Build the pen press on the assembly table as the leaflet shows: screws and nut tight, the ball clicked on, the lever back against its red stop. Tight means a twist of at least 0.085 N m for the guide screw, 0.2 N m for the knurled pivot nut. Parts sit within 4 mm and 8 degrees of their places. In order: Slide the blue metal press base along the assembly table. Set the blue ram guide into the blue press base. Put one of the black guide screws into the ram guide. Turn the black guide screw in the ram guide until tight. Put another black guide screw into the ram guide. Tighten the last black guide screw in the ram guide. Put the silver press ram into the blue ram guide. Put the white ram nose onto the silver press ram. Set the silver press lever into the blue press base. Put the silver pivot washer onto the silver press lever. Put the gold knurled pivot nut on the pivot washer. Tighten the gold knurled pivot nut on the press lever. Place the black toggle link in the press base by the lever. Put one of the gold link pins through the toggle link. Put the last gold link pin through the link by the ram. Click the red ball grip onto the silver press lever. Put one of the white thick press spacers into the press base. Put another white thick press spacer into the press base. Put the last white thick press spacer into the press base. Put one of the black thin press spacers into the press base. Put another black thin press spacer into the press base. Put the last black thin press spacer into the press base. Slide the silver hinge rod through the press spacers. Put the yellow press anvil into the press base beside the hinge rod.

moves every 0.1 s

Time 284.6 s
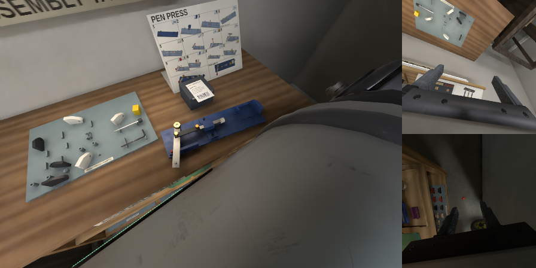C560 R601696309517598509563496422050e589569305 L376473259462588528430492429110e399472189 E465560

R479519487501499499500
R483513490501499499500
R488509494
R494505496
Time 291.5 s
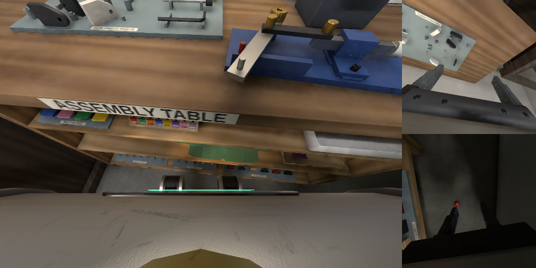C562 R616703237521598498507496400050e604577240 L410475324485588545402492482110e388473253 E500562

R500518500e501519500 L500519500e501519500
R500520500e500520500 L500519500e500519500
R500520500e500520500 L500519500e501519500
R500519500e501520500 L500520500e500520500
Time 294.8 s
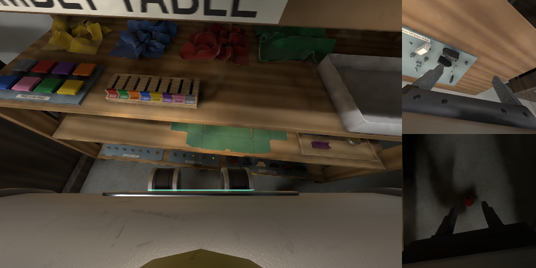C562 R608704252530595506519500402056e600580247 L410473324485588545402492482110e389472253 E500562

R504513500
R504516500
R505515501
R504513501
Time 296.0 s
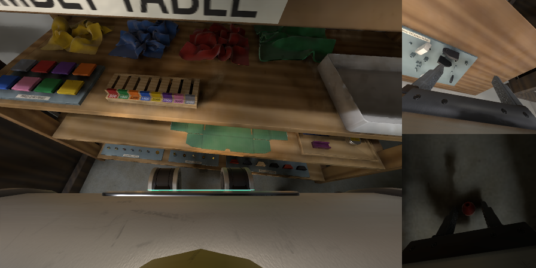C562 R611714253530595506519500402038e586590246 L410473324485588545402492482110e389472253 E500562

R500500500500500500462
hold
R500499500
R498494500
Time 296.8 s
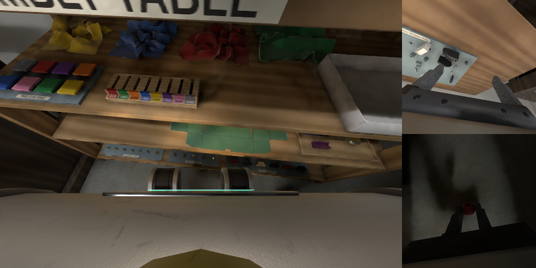C562 R610706250529595505517500402028e597583245 L410473324485588545402492482110e389472253 E500562

R508490481498504504500
R510492478498504504500
R510492478498505504500
R510492479498505504500
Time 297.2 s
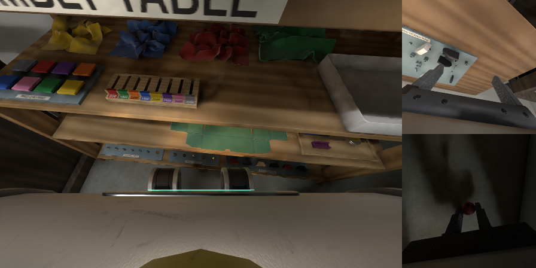C562 R615702241524597500510498401028e603578242 L410473324485588545402492482110e389472253 E500562

R509493481498504503500
R505496488498502502500
R501499497
hold
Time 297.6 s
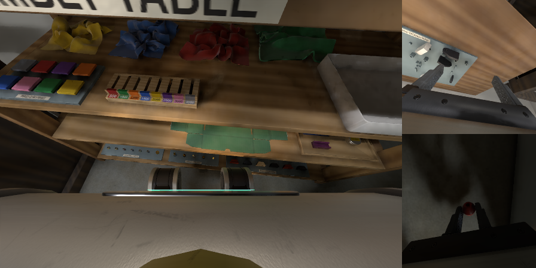C562 R616701237521598498508496400028e606575240 L410473324485588545402492482110e389472253 E500562

hold
hold
R500498500 L500498500
R500495500e501495500 L500495500e500495500
R500492500e500492500 L500492500e500492499
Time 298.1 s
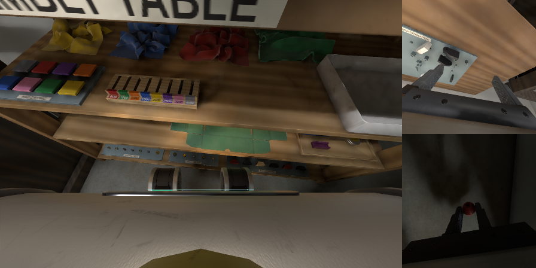C562 R616701237521598498508496400028e606575240 L410473324485588545402492482110e389472253 E500562

R500489500e499489500 L500490500e499489499
R500486500e499486500 L500487500e499486500
R500483500e499483500 L500483500e500483500
R500480500e500481500 L500480500e500480500
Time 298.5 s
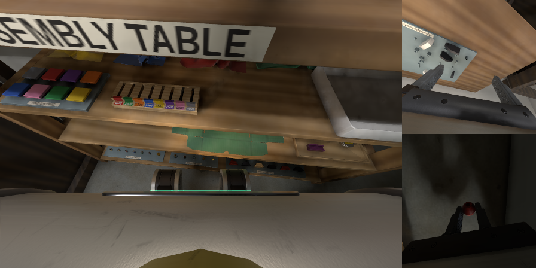C562 R616701237521598498508496400028e606576240 L410473324485588545402492482110e389473253 E500562

R500477500e501477500 L500477500e501478500
R501475500e503475500 L500475500e502477500
R500476500e503476501 L500475500e502477500
R499477500e502478501 L500477500e501478500
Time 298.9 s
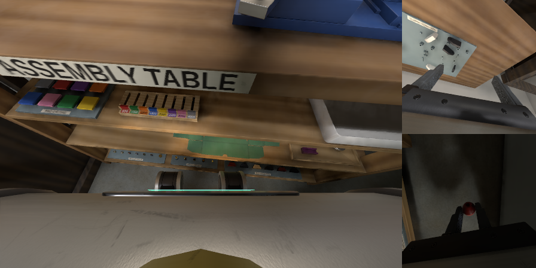C562 R616699237521598498508496400028e607575240 L410472324485588545402492482110e390472253 E500562

R500478500e501478500 L500478500e501479500
R501479500e501479499 L500479500e500480500
R500480500e500480500 L500480500e500480500
R500481500e499481500 L500482500e499481500
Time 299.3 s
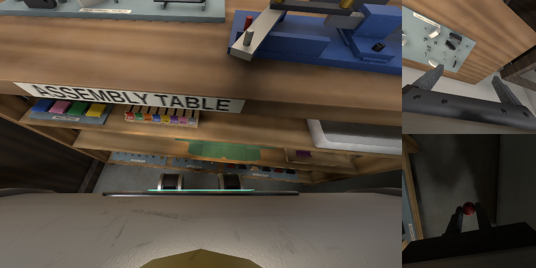C562 R616699237521598498508496400028e608574240 L410471324485588544402492482110e390472254 E500562

R499481500e499481500 L500481500e500480500
R500481500e499481500 L500480500e500480500
R500479500e500479500 L500479500e500480500
R500480500e500480500 L500480500e499480500
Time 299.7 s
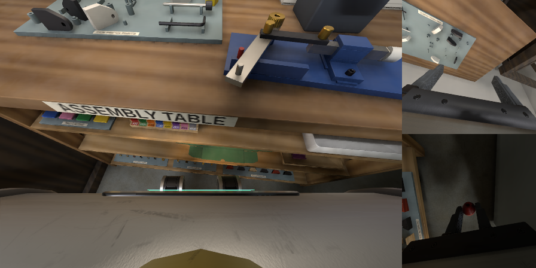C562 R616699237521598498508496400028e607574240 L410471324485588545402492482110e390472254 E500562

R500479500e500479500 L500480500e500480500
R500480500e500480500 L500480500e500480500
R501480500e500480500 L500480500e500480500
R500481500e499481500 L500481500e500480500
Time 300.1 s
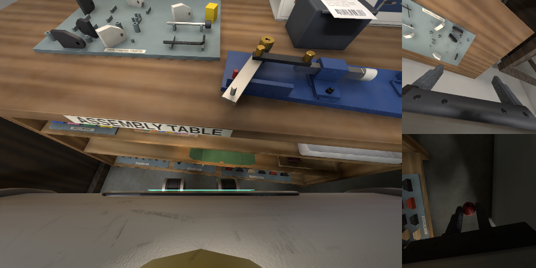C562 R616699237521598498508496400028e607574240 L410471324485588545402492482110e390472254 E500562

R500479500e501479500 L500479500e501479500
R499479500e501479500 L500479500e501480500
R500480500e500480500 L500480500e500480500
R500481500e499481500 L500481500e499480500
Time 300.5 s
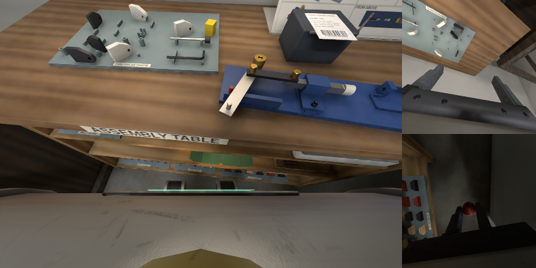C562 R616699237521598498508496400028e608574240 L410471324485588544402492482110e390472254 E500562

R500481500e499481500 L500481500e499480500
R500479500e500480500 L500480500e500480500
R500480500e500480500 L500480500e500480500
R500481500e499481500 L500481500e500480500
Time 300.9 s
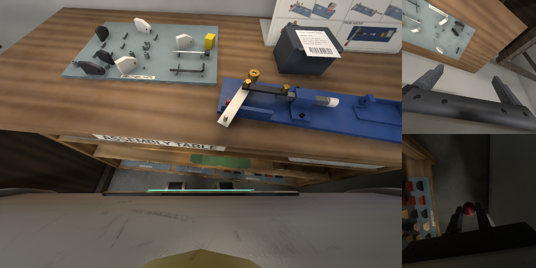C562 R616699237521598498508496400028e608574240 L410471324485588544402492482110e390472254 E500562

R500480500e500480500 L500480500e500480500
R500479500e501479500 L500479500e501479500
R500480500e500480500 L500480500e500480500
R500481500e499481500 L500480500e499480500
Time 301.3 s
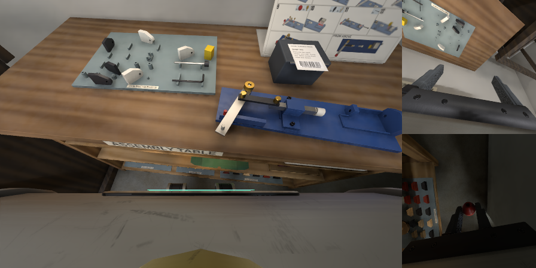C562 R616699237521598498508496400028e607574240 L410471324485588545402492482110e390472253 E500562

R500480500e499480500 L500480500e499480500
R500479500e500479500 L500479500e500479500
R500479500e501479500 L500479500e500479500
R500479500e501479500 L500479500e500480500
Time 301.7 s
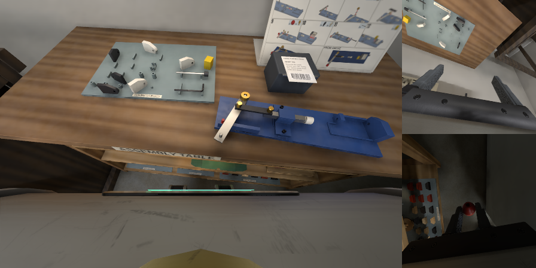C562 R616699237521598498508496400028e607574240 L410471324485588545402492482110e390472254 E500562

R500480500e500480500 L500480500e500480500
R500480500e500480500 L500480500e500480500
R500481500e499481500 L500481500e500480500
R500480500e500480500 L500480500e500480500
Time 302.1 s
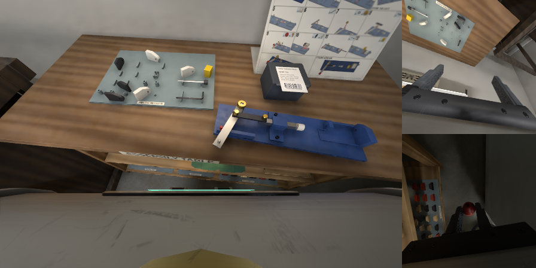C562 R616699237521598498508496400028e607574240 L410472324485588544402492482110e390472254 E500562

R500480500e500480500 L500481500e499480500
R501483500e497483500 L500483500e498481500
R500487500e494486500 L500486500e496483499
R499489500e497489500 L500490500e498487499
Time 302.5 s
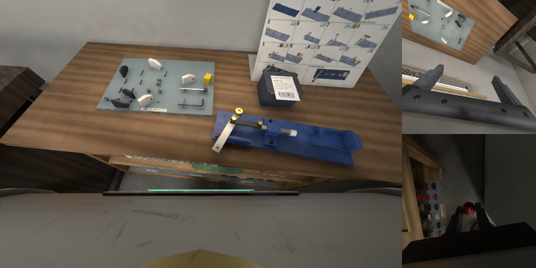C562 R616701237521598498508496400028e606576240 L410473324485588545402492482110e389473253 E500562

R500492500e500492500 L500493500e500492500
R500496500e501496500 L500495500e500496501
Re501498500
hold
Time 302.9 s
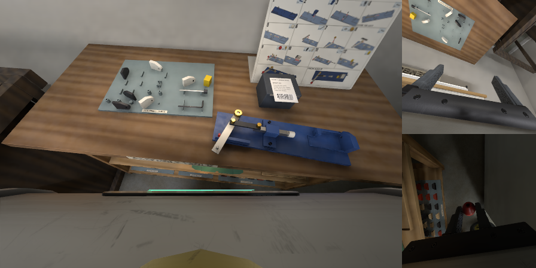C562 R616701237521598498508496400028e606575240 L410473324485588545402492482110e389472253 E500562

hold
hold
R500499500
R500495500e500495500 L500495500e500495500
R500487500e500487500 L500487500e500487500
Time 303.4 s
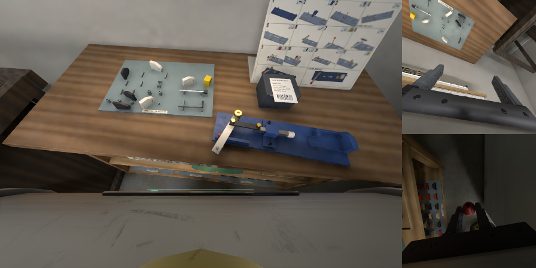C562 R616701237521598498508496400028e606576240 L410473324485588545402492482110e389473253 E500562

R501480500e501480500 L500480500e501480500
R500476500e503476500 L500476500e502478500
R500475500e504476500 L500476500e502478500
R500479500e501479500 L500480500e500480500
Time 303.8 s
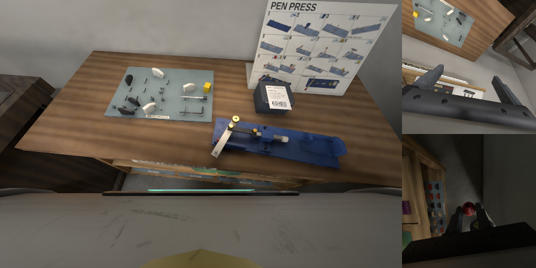C562 R616699237521598498508496400028e607573240 L410472324485588545402492482110e390471254 E500562

R500487500e494486500 L500486500e496483499
R499495500
hold
hold
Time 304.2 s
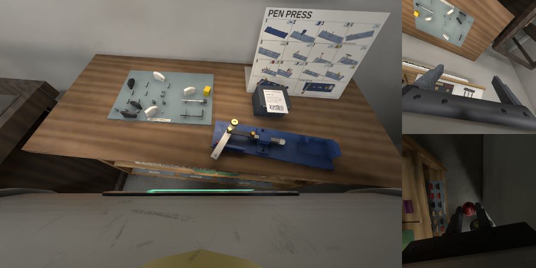C562 R616701237521598498508496400028e606575240 L410473324485588545402492482110e389472253 E500562

hold
hold
hold
R503498500
R508495500
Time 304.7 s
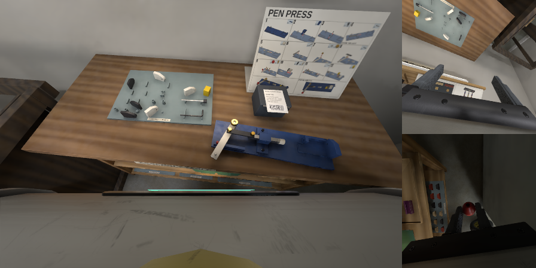C562 R617700237521598498508496400028e606575240 L410473324485588545402492482110e389472253 E500562

R513491499500501501500
R518486498
R524481497500501501500
R528476497500501502500
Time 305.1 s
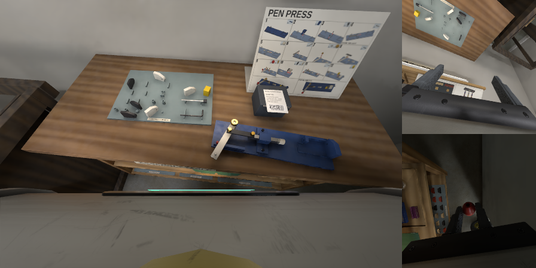C562 R626693236520598497506496400028e611569240 L410473324485588545402492482110e389472253 E500562

R533471497500502503500
R535465497499502503500
R535460497499502503500
R535455497500502503500
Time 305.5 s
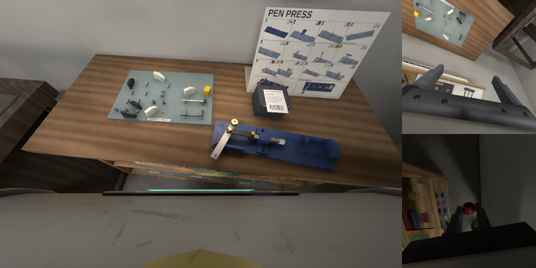C562 R641677234515599496504495400028e619554239 L410473324485588545402492482110e389472253 E500562

R534450496500503503500
R532446497500503503500
R529443498501502503500
R524440497501502504500
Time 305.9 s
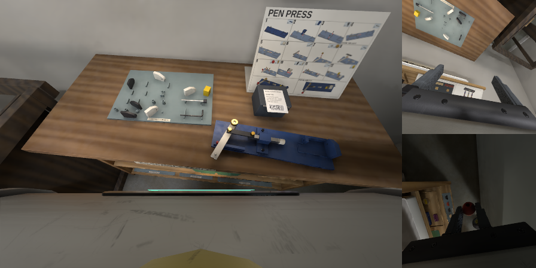C562 R655652233511599496500496400028e625533238 L410473324485588545402492482110e389472253 E500562

R519439497501502504500
R515439498501502503500
R511441499501502503500
R506443499501502504500
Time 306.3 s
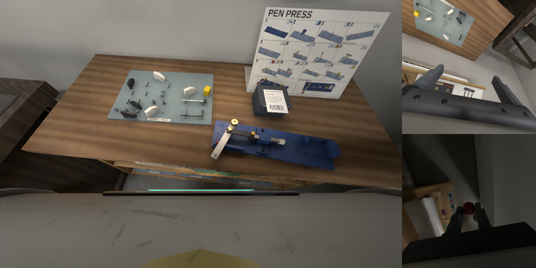C562 R661626232506600498497498400028e624510236 L410473324485588545402492482110e389472253 E500562

R502446499501502503500
R500451499501502503500
R498456500
R496462500501501502500
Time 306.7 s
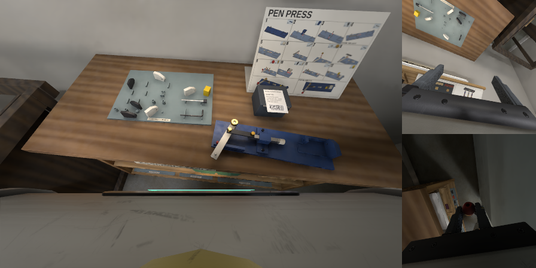C562 R660604232503600499495499400028e618492235 L410473324485588545402492482110e389472253 E500562

R495468500501501502500
R495475500501501502500
R496482500
R497488500500500501500
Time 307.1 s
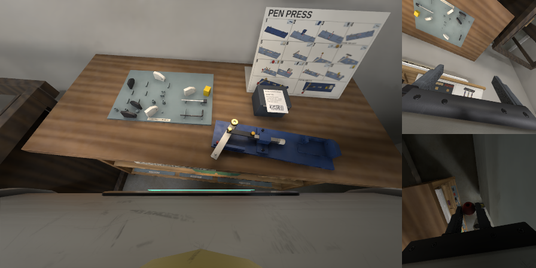C562 R658594232501600500494500400028e613484235 L410473324485588545402492482110e389472253 E500562

R499494500
hold
hold
hold
hold
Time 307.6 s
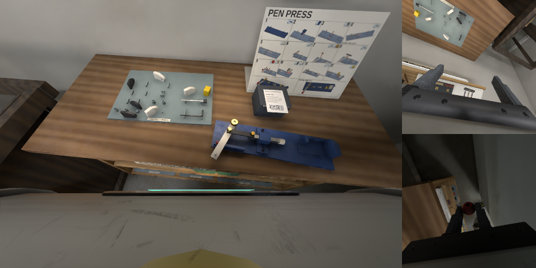C562 R658593232500600500494500400028e613483235 L410473324485588545402492482110e389472253 E500562

R499500501
R497502504500499500500
R493503511500497500500
R488505518500494500500
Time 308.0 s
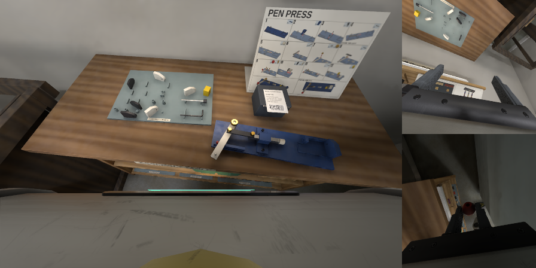C562 R656594235500600500497500400028e612482236 L410473324485588545402492482110e389472253 E500562

R483506525500491500500e497496504
R478507532500489500500e497496505
R473506538500487500500e496495509
R468504541500484500500e495494512
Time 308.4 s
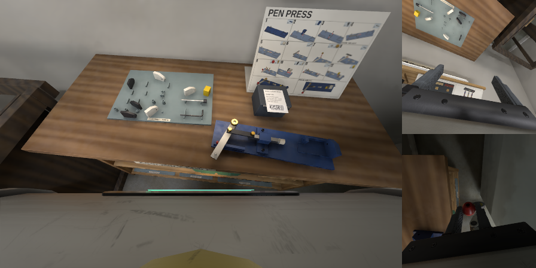C562 R646597250500600499516499401028e611480239 L410473324485588545402492482110e389472253 E500562

R464501544501481500500e494493513
R462498545501478501500e493492512
R461494544500476501500e493493510
R462490542500475500500e494493505
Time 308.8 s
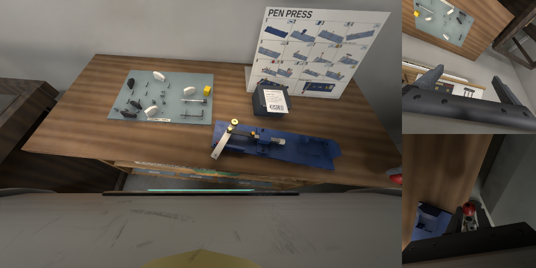C562 R629595270500600499548500413028e608477245 L410473324485588545402492482110e389472253 E500562

R464487540501474500500e497496497
R465483539501472501500e502501487
R468479537500472501500e509509480
R475476535500474500500e514516479
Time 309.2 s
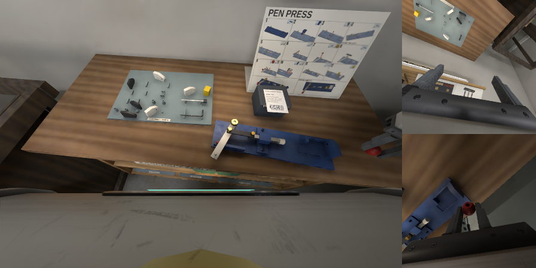C562 R614587287500600500580500440028e608477241 L410473324485588545402492482110e389472253 E500562

R481476531500477500500e516521483
R486477526500481500500e516522489
R489478522500485500500e513520494
R492480519500488500500e511518497
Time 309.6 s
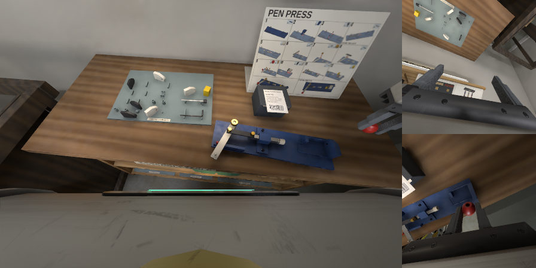C562 R609578297500600500592500462028e615486236 L410473324485588545402492482110e389472253 E500562

R494484515500491501500e508514501
R496488511500494501500e505509502
R498493507500496500500e503506502
R499497503e502503501
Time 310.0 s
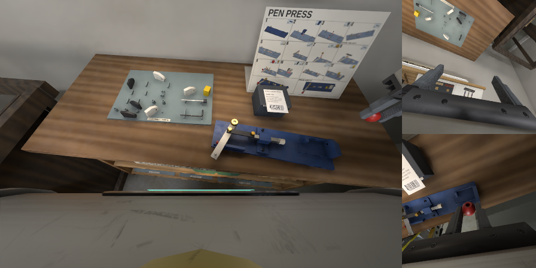C562 R607572302500600500596500472028e617490236 L410473324485588545402492482110e389472253 E500562

hold
R500500500
hold
hold
Re502506498
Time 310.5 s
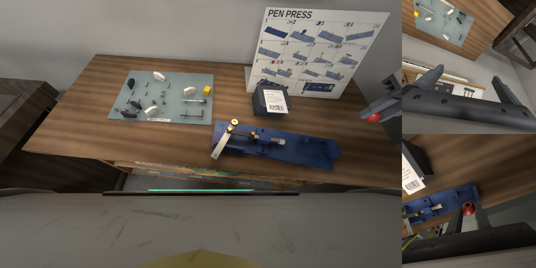C562 R607572302500600500596500472028e617491236 L410473324485588545402492482110e389472253 E500562

Re508518494
Re511526494
Re510526496
Re509526496
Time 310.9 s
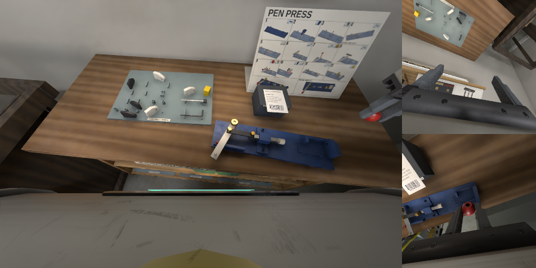C562 R607572302500600500596500472028e621500234 L410473324485588545402492482110e389472253 E500562

Re507524498
Re506524498
Re505522498
Re503517501
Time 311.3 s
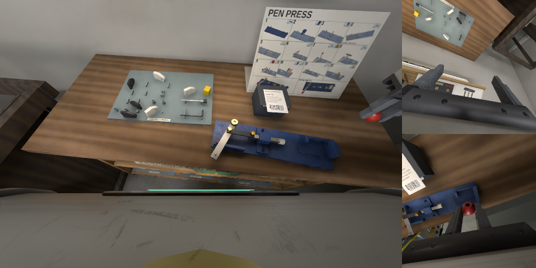C562 R607572303500600500596500472028e624510232 L410473324485588545402492482110e389472253 E500562

Re502513501
Re502513500
Re502514500
hold
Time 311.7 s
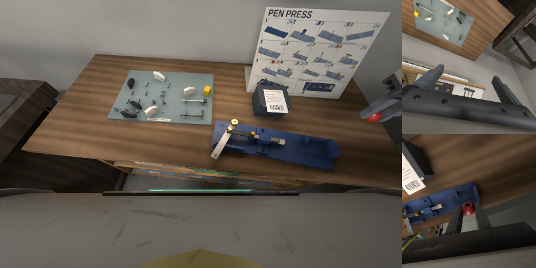C562 R607572303500600500596500472028e625516232 L410473324485588545402492482110e389472253 E500562

Re501509502
hold
Re501507501
Re501508501
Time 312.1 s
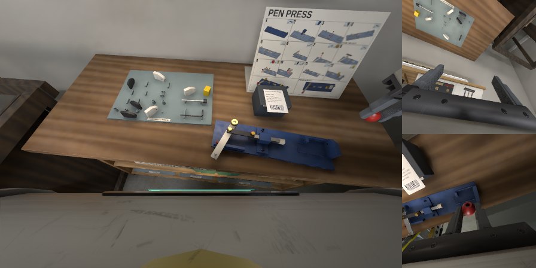C562 R607572302500600500596500472028e625519233 L410473324485588545402492482110e389472253 E500562

Re502509500
hold
Re501506501
hold
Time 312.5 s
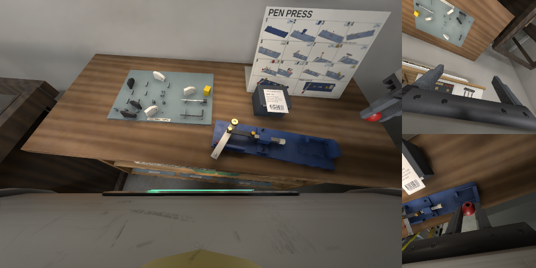C562 R607571302500600500596500472028e625522233 L410473324485588545402492482110e389471253 E500562

Re500507501 Le500500500
hold
Re500506501 Le499499500
hold
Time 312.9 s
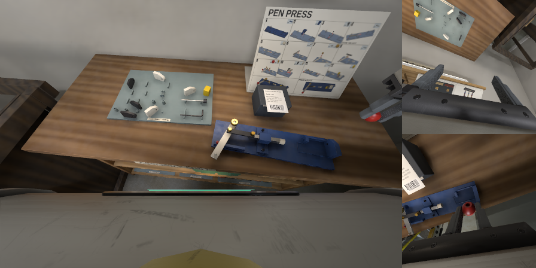C562 R607572303500600500596500472028e625525233 L410473324485588545402492482110e389472253 E500562

Re500507501 Le500499500
hold
R493501504499496499500
R483504509497490498500
